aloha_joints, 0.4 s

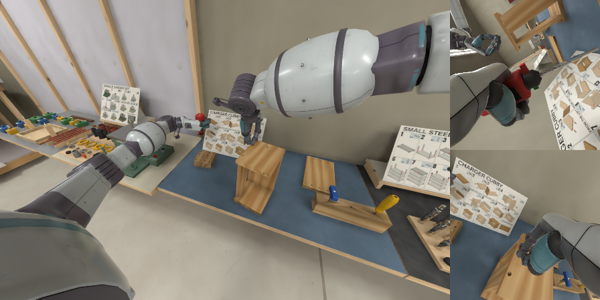R joints 138 1 -111 94 -105 71 -81, 697 251 1106, 1 1 -100, 100 -1 1, 0, tips 19 53 148, 34 57 153, 5 61 153. L joints 63 56 -26 54 -27 69 3, 861 584 1047, 96 -27 -1, 26 96 -12, 0, tips 13 -57 141, 27 -38 131, 8 -44 97. Torso joints 473. Base. Head 33 36. Camera 193 47 1450, 68 44 -59, 54 -84 0
[1.104, 0.982, -0.458, 0.949, -0.467, 1.203, 0.055, 0.00, 0.013, -0.057, 0.141, 0.027, -0.038, 0.131, 0.008, -0.044, 0.097, 2.414, 0.014, -1.932, 1.637, -1.836, 1.234, -1.419, 0.00, 0.019, 0.053, 0.148, 0.034, 0.057, 0.153, 0.005, 0.061, 0.153, 0.473, 0.000, 0.000, 0.000, 0.571, 0.633]

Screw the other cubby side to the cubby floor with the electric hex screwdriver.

[1.102, 0.969, -0.462, 0.925, -0.471, 1.215, 0.040, 0.00, 0.017, -0.075, 0.133, 0.027, -0.035, 0.128, 0.009, -0.039, 0.093, 2.413, 0.013, -1.932, 1.637, -1.837, 1.233, -1.419, 0.00, 0.021, 0.061, 0.144, 0.032, 0.053, 0.150, 0.005, 0.059, 0.152, 0.473, 0.000, 0.000, 0.000, 0.569, 0.633]
